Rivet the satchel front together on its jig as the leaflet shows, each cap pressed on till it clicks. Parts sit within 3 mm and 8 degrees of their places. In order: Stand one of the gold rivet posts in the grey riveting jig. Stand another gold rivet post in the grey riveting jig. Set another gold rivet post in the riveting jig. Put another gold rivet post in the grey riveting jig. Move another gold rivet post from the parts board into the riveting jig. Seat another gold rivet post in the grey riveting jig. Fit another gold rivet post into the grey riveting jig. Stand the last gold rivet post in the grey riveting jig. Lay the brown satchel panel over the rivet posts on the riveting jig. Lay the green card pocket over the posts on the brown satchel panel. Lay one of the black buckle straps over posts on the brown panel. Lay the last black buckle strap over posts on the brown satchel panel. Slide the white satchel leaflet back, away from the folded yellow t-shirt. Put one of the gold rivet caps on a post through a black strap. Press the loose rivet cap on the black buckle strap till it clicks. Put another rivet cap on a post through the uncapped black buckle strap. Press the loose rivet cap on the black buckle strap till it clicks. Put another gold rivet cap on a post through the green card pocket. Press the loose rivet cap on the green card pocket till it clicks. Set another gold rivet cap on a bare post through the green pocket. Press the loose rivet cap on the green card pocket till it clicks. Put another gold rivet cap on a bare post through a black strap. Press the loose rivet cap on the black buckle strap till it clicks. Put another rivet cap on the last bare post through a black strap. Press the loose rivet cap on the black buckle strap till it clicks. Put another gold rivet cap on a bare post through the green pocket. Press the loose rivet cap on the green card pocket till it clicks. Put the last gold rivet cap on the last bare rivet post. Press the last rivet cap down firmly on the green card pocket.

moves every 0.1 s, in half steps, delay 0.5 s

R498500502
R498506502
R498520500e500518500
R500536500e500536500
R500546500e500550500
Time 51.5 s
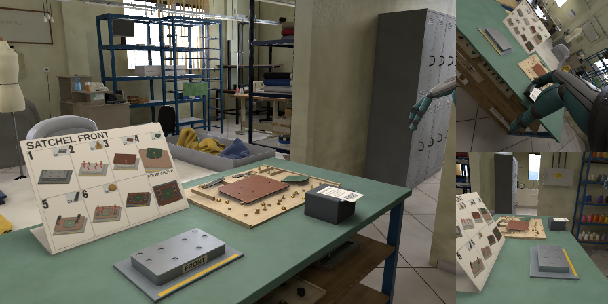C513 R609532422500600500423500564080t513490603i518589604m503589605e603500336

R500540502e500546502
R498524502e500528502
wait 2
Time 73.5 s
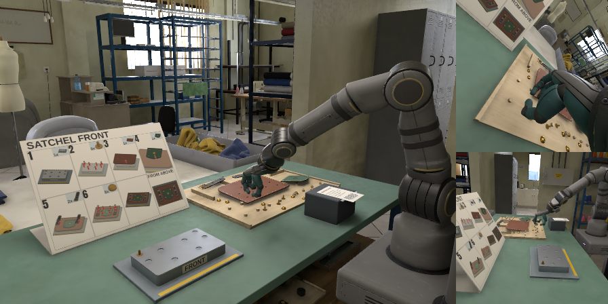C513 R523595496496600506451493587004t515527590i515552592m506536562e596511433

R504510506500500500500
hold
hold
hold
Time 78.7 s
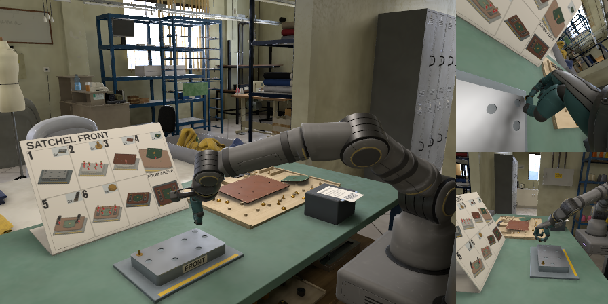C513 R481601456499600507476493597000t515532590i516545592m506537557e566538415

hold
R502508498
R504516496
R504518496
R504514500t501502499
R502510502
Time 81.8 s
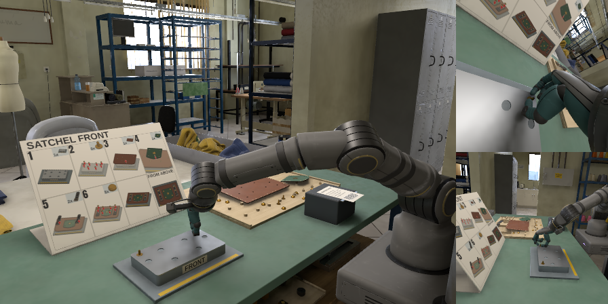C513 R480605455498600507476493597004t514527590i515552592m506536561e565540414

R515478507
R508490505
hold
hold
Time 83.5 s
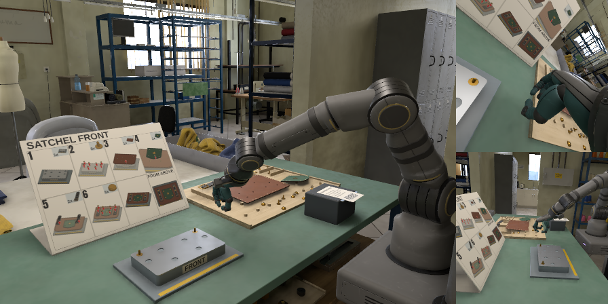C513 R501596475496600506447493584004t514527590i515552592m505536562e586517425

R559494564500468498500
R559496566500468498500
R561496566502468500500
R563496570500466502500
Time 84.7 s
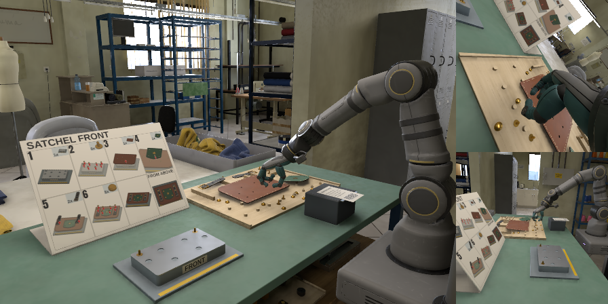C513 R537595512493600502406493535004t514527590i515552592m505536562e605510450

hold
R500500500
hold
hold
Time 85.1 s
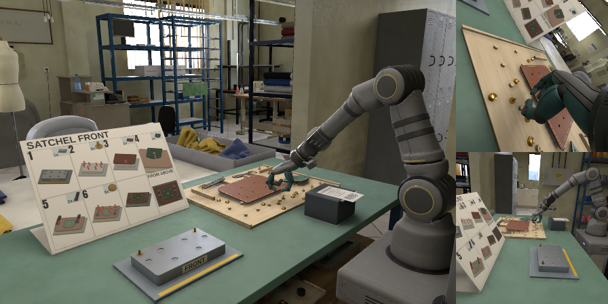C513 R543603519493600501404493528004t514527590i515552592m505536562e602513457

hold
R499512492
R497522484
R494534478
R495536480
R497532488
R500520494
hold
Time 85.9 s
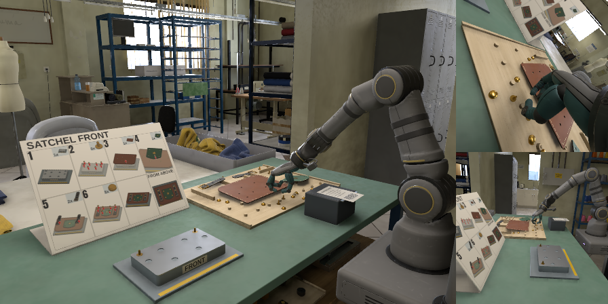C513 R544604519493600502404493528004t514527590i515552592m505536562e602513458

R500504500
hold
hold
hold
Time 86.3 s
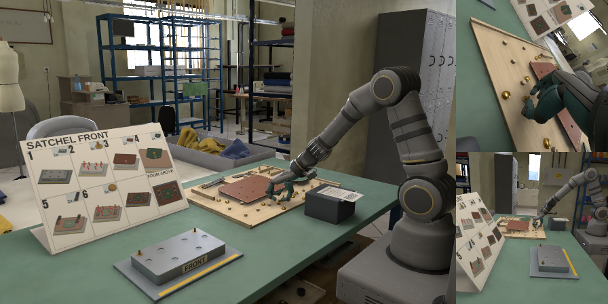C513 R543610516493600502404493528004t514527590i515552592m505536562e601514459

Rt500502500i500497499
Rt501505500i501494499
Rt500504500
Rt500503500i501495500
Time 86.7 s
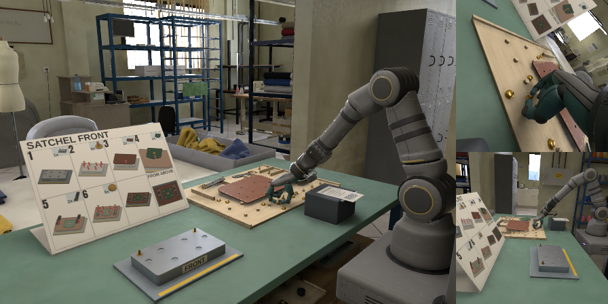C513 R543611515493600502404493528004t514527590i515552592m505536562e601514459

Rt500503500i501496500
Rt500498500i499500500
Rt500501499i500499499m500500499
Rm501500497
Rt501503499i501497499
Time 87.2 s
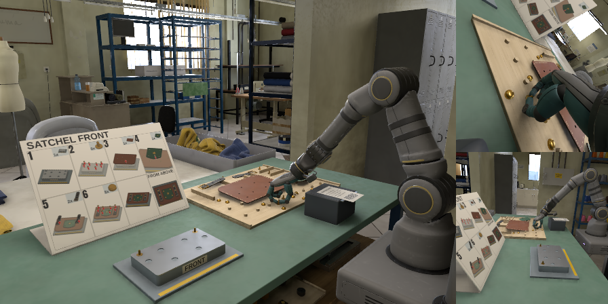C513 R543611515493600502404493528000t515531590i516547592m505536562e601514459

Rm500500497
hold
Rt500502499m500500498
hold
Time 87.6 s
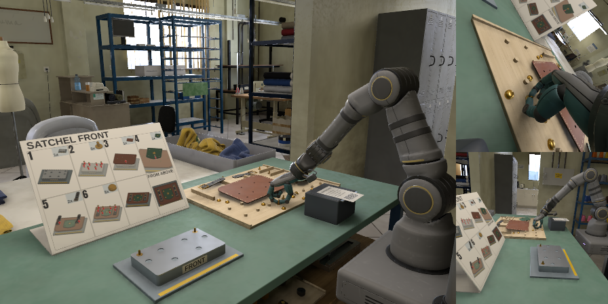C513 R543611515493600502404493528000t515530590i516546592m505536562e601514459

Rm500501498
R500496502
R500484500
R498468498
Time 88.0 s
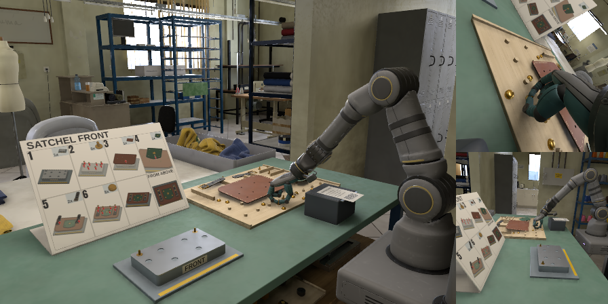C513 R543611515493600502404493528000t515531590i516545592m505536558e601514459

R489440489
R476418476
R455422455500502500500
R437442436500506500500
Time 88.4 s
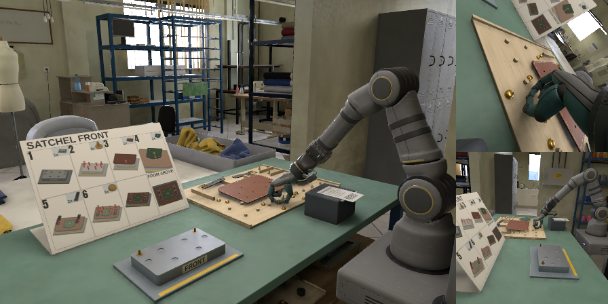C513 R543611515493600502404493528000t515531590i516545592m505537556e601514459

R422470421500510500500
R416486414500512500500
R412496412500512500500
R412500412500512500500
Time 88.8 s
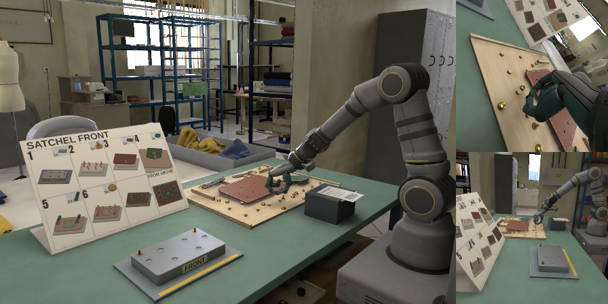C513 R540600513493600502404493528000t515531590i516545592m505537556e604512454

R411500410500512500500
R411500410500512502500
R411498410498512502500
R411498410498512502500e444516452
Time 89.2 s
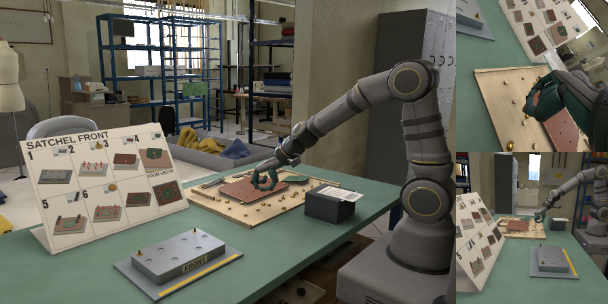C513 R526595499494600502406493534000t515531590i516545592m505537556e606510447

R411498410500512500500m500500501e440522442
R411498410500512502500e437526434
R413498410500514502500e439532436
R413498410500512502500
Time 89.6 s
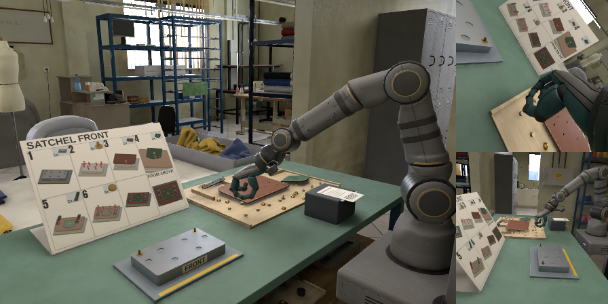C513 R511595483494600503409493540000t515531590i516545592m505537556e600510444

R413500410500512500500
R412500412500512500500
R414500412500512502500
R414502412500512502500
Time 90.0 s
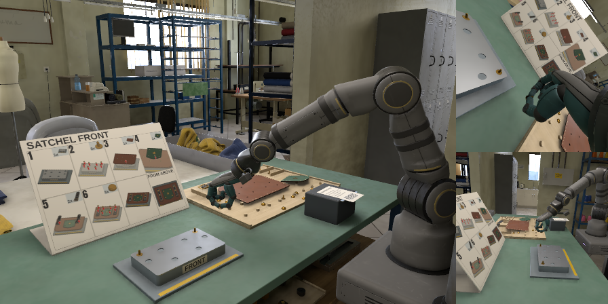C513 R495594467494600503412493547000t515531590i516545592m505537557e590514435

R422514419500510502500
R433530431t501502500
R452536451i500497498
R470532472
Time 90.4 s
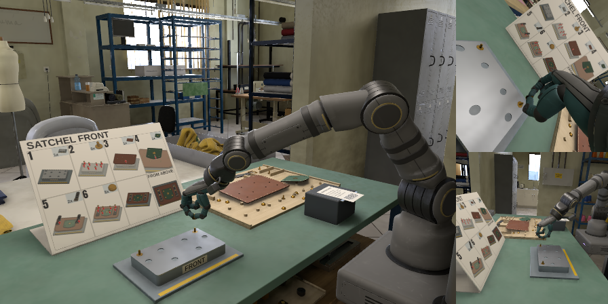C513 R479594451495600504416494554000t515531590i516545592m505537557e579522425

R487520489
hold
hold
hold
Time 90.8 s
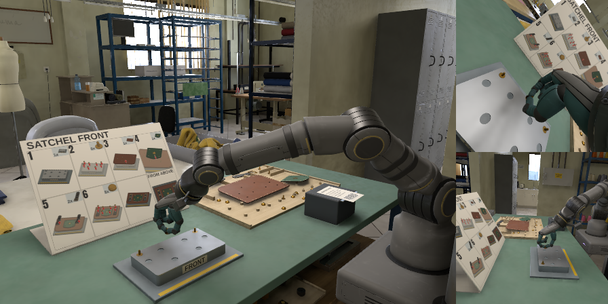C513 R465598436495600504419493558000t515531590i516545592m505537557e568534418

R500498502500502500500
hold
hold
hold
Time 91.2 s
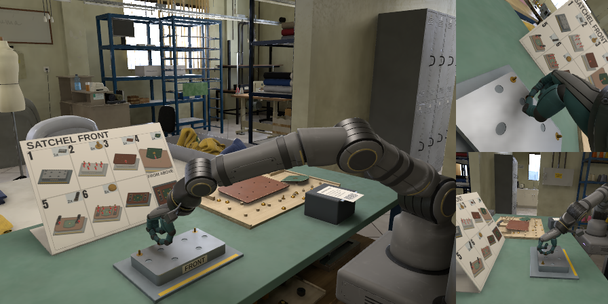C513 R462601433494600504419493558000t515531591i516545591m505537557e565540417

R502508502
R504516500
R504518500
R504514502
R502510504
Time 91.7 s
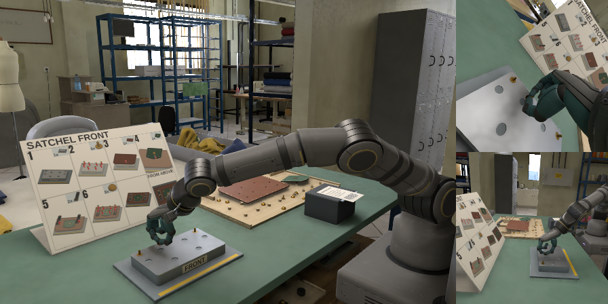C513 R462601433495600504420493559000t515531591i516545591m505537557e565540416

R500508502
hold
R498502498
R498502496
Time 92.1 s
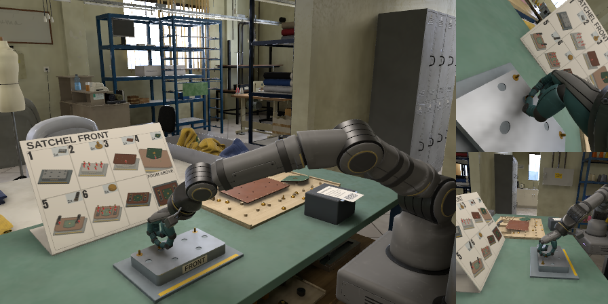C513 R463604433495600504420493559000t515531591i516545591m505537557e564540416

R496502494
hold
hold
R500500500t500502499i500498500
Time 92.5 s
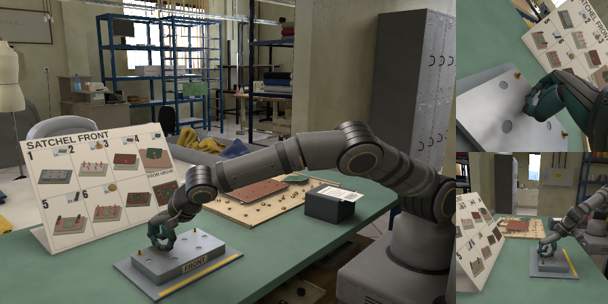C513 R463605433494600504420493559000t515531591i516545591m505537557e564541416

hold
hold
hold
Rt500501500i500500499
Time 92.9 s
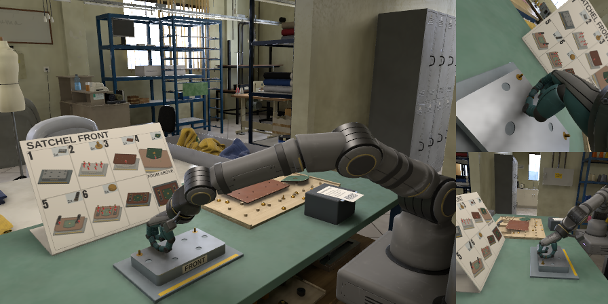C513 R462605432495600504420493559000t515531591i516545591m505537557e564542416

Rt500499500i500502500
Rt500497500i500503500
Rt500496501i500503501
Rt500496500i499503500
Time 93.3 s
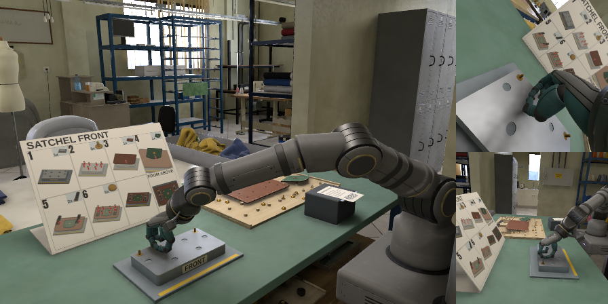C513 R462606432495600504420493559000t515532590i516544592m505537557e564542415

Rt500495501i499504500
Rt500495501
Rt500495500
Rt500496500
